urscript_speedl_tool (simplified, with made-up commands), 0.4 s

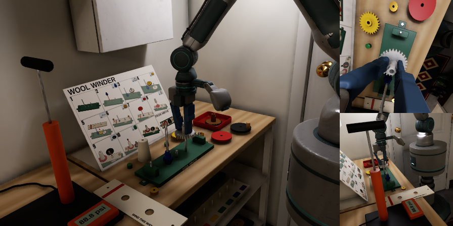R 36 414 877, 0 100 0, 74 0 -67, 19. Base. Camera 517, -2 37 93, 100 6 0

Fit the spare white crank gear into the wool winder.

speedl(in_tool([0.002, 0.001, 0.009, 0.00, 0.00, 0.00]), a=5)
rq_move(230)
set_base([0.000, 0.000, 0.000])
